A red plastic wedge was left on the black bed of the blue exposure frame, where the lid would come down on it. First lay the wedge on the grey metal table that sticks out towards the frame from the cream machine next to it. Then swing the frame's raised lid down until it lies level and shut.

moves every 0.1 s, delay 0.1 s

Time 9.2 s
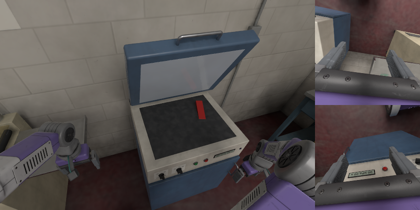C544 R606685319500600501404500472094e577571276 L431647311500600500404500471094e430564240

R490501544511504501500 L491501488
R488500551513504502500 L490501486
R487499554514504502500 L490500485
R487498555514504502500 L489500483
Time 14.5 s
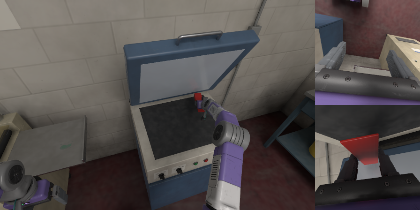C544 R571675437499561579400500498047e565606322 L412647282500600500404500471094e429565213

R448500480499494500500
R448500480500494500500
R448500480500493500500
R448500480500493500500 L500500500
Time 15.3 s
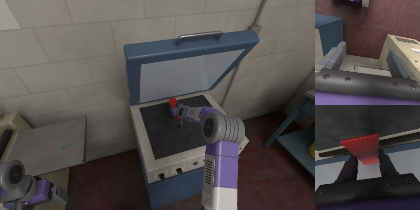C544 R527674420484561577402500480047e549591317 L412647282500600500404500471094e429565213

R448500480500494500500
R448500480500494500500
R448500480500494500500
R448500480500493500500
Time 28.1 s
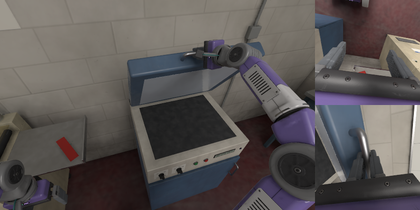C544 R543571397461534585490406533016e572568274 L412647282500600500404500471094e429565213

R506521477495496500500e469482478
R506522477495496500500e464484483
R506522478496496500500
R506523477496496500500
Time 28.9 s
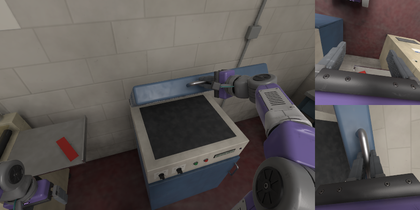C544 R549592376449542575487410542016e554560263 L412647282500600500404500471094e429565213

R509547466494494501500e497499498
R509549468494494501500e501500501
R508550470494495501500e507502503
R507550472495495502500e513503504
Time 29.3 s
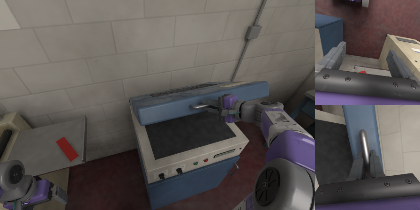C544 R553613362441547566485414548016e553560261 L412647282500600500404500471094e429565213

R507551475496496501500e517504507
R506553477496496501500e521506509
R506554479496497501500
R505554481497498501507
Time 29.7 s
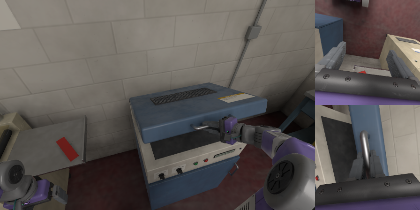C544 R555635352437549560484416552016e560562264 L412647282500600500404500471094e429565213

R505554484
R504555487
R503555489
R503554491
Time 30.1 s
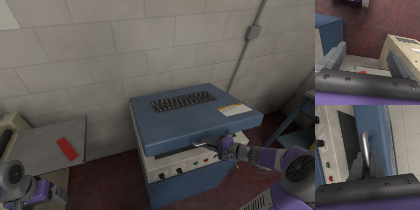C544 R557661346436549559484416553016e579571271 L412647282500600500404500471094e429565213

R502550494499499500500
R501544496
R501536497499500500500e529528508
R501530498
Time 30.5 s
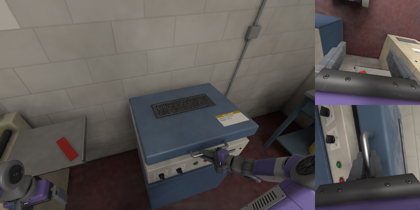C544 R557680344435549558484417553016e594584276 L412647282500600500404500471094e429565212

R500523499
R500517499
R500512499
R500510499
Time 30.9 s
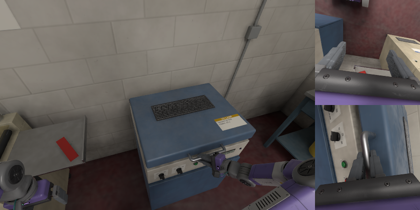C544 R557687344435549558484417553016e599590277 L412647282500600500404500471094e429565213

R501508499
R501507499
R501506499
R501506499
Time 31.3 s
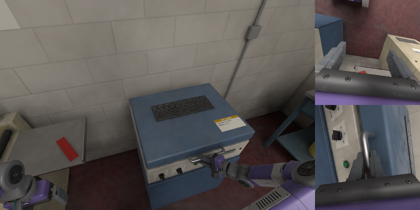C544 R557690344435549558484417553016e601593278 L412647282500600500404500471094e429565213

R501505499
R501505499
hold
hold
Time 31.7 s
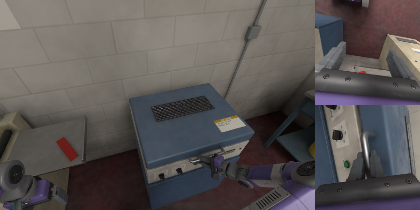C544 R557692345435549559484416552016e602595279 L412647282500600500404500471094e429565213

R501504499498500500518
R501503499
R500502500499500499500
hold
R501499501500500500500
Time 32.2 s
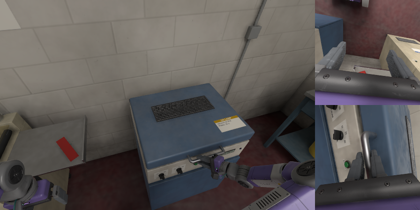C544 R557692344435549558483417553034e602595279 L412647282500600500404500471094e429565213

R502497500
R507493495
R514488488501500500500
R521483482
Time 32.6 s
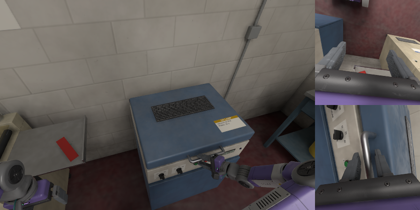C544 R559690343435549558484417553034e601592277 L412647282500600500404500471094e429565213

R523479480
R522478481
R519479483
R515482486
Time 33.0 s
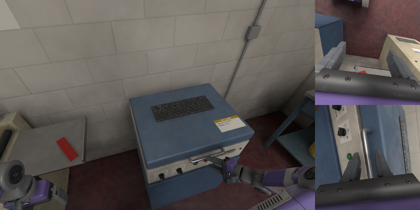C544 R568682335436549559484416552034e596585272 L412647282500600500404500471094e429565213

R512486490
R507492494
hold
hold
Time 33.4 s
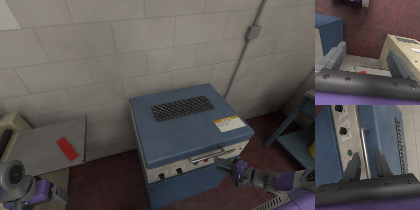C544 R573676331436549559484416552034e592580269 L412647282500600500404500471094e429565213

hold
hold
hold
hold
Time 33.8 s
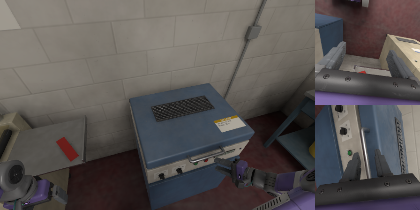C544 R573676330435549559484416552034e592580269 L412647282500600500404500471094e429565213

hold
hold
hold
hold
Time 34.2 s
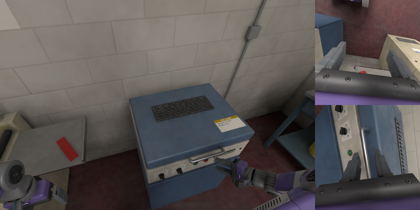C544 R573676330435549559484416552034e592580269 L412647282500600500404500471094e429565213

done
